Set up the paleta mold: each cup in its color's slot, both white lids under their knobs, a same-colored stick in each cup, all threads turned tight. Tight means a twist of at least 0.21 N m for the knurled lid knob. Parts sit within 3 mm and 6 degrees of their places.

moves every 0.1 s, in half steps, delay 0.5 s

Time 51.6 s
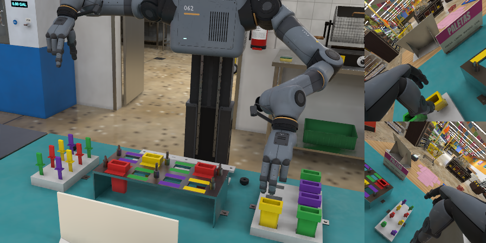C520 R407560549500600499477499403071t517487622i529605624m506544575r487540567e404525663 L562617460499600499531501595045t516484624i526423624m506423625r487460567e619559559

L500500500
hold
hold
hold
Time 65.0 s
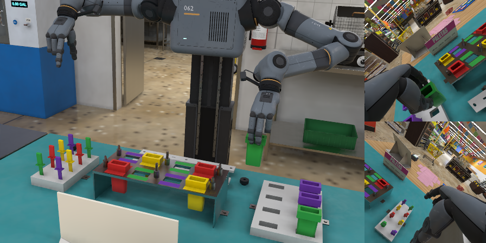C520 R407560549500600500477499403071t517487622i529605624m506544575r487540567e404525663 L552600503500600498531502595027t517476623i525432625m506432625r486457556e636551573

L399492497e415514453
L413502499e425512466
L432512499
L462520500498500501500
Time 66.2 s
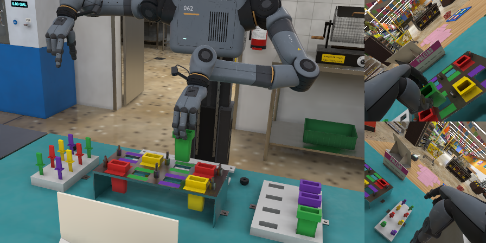C520 R407560549500600500477500403071t517487622i529605624m506544575r487540567e404525663 L504599501499600497532503595027t517476623i525432625m506432625r486457556e600565552

L501542502499502498500
L500552500
L501560502
L500558500
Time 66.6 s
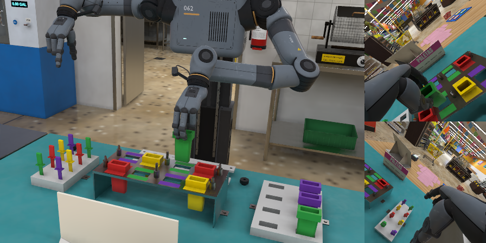C520 R407560549500600500477500403071t517487622i529605624m506544575r487540567e404525663 L504600502499600497533503594027t517476623i525432625m506432625r486457556e600565552

L501558502e500510510
L501554502
L502542499
L500528500
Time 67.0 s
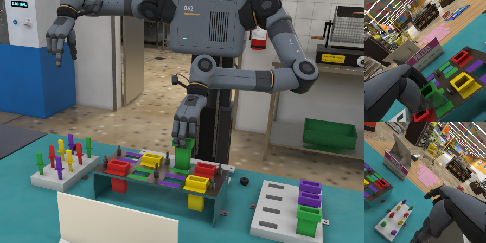C520 R407560549500600499477500403071t517487622i529605624m506544575r487540567e404525663 L504609502500600497533503594027t517476623i525432625m506432625r486457556e600569555

L500514500
hold
hold
L501500502t501488497i500506498m500507497
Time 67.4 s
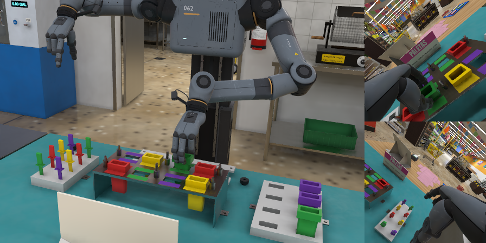C520 R407560549500600499477500403071t517487622i529605624m506544575r487540567e404525663 L504621502500600497534503594027t517476623i525432625m506432625r486457556e599571557

Lt500496499i500502499m500503499
Lt500501500i500499500m500499500
Lt500501500i500498500
Lt500501500i500498500m500498500
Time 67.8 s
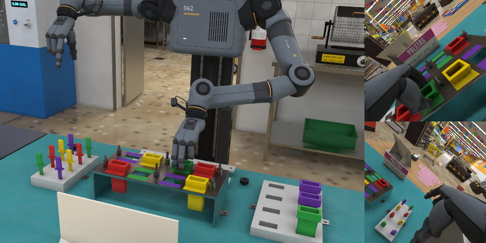C520 R407560549500600500477500403071t517487622i529605624m506544575r487540567e404525663 L504624501500600497533503594027t517476623i525432625m506433625r486457556e599572558

Lt500502500i500498500m500498500
Lt500505500i500495500m500493500r500501502
Lt500507500i501493500m500492499r500501505
Lt500505500r500502506
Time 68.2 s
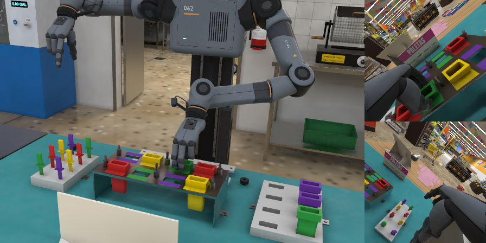C520 R407560549500600499477500403071t517487622i529605624m506544575r487540567e404525663 L504624502500600497533503594031t517478624i526430624m506431625r486457556e599572558

Lt500502500r500502506
Lr500501505
L500498500r500500504
L500496500
L500482500
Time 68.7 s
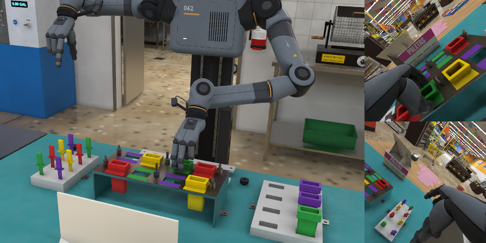C520 R407560549500600500477500403071t517487622i529605624m506544575r487540567e404525663 L505624502500600497533503594044t517484624i526423624m506423624r487459561e599572558

L503468500
L519448498
L541436493
L571446489e564466502
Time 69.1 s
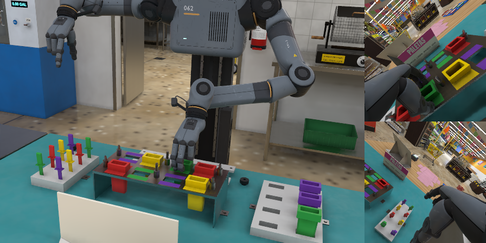C520 R407560549500600500477500403071t517487622i529605624m506544575r487540567e404525663 L505623502500600497533503594046t517484623i526422624m506422624r487460566e599571558

L594464485503500500500
L607480482
L610492482
L610502482502498499500
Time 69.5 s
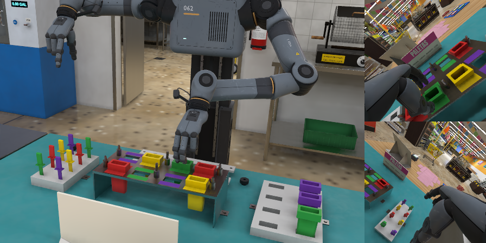C520 R407560549500600500477500403071t517487622i529605624m506544575r487540567e404525663 L508613501499600496533503594046t517484624i526422624m506422624r487460567e604569557

L610506482e571452540
L610508483e566446539
L610510483e559446540
L610512482500498500500e550448539
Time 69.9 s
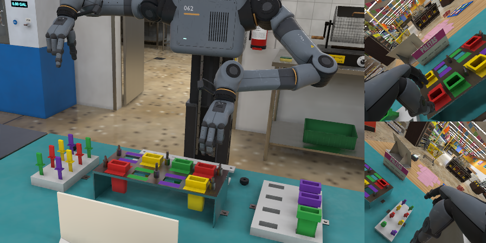C520 R407560549500600499477500403071t517487622i529605624m506544575r487540567e404525663 L530608497499600498533503594046t517484624i526422624m506422624r487460567e621561562

L610512482e542448535
L607514482502498499500e535446531
L604514482
L603516483
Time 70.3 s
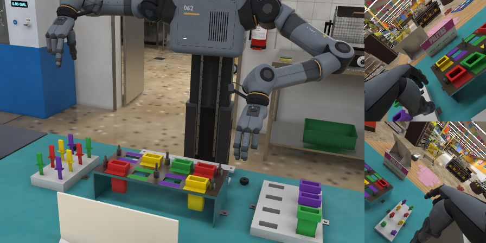C520 R407560549500600500477500403071t517487622i529605624m506544575r487540567e404525663 L557610493500600498533502594046t517484624i526422624m506422624r487460567e635550571

L598522484500498500500
L582528487
L564530489
L539528494
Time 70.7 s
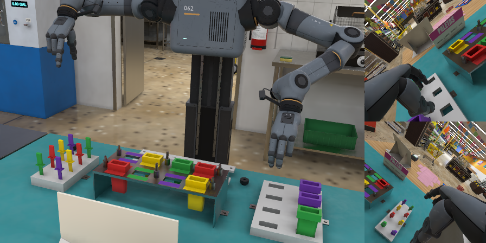C520 R407560549500600499477499403071t517487622i529605624m506544575r487540567e404525663 L577613490500600498532501595046t517484624i526422624m506422624r487460567e643539578

L516524497
L503516500
hold
hold
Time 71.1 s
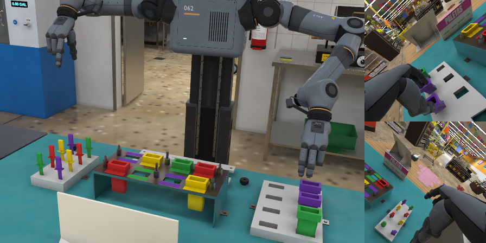C520 R407560549500600499477499403071t517487622i529605624m506544575r487540567e404525663 L595618487500600499531501595046t517484624i526422624m506422624r487460567e646534581

hold
hold
L500508500
L500518500503498500500
